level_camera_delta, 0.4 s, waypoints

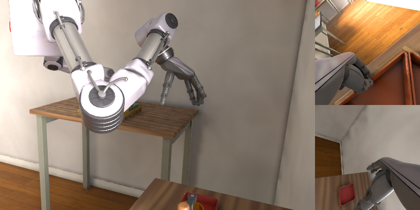R 79 187 848, 5 97 -24, 92 5 38, 96, tips 15 -12 123, 26 105 124, 5 106 125, -16 106 122, -40 102 103. L -334 436 1640, 12 94 31, 40 -33 85, 0, tips 15 -38 124, 21 -52 125, 5 -52 125, -12 -43 56, -28 -40 50. Base. Camera 489, 1 23 97, 100 -5 0

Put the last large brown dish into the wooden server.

R500500500 L501502501500500500501t500499500i500501500m500501500r500500500l500500500 B500500500
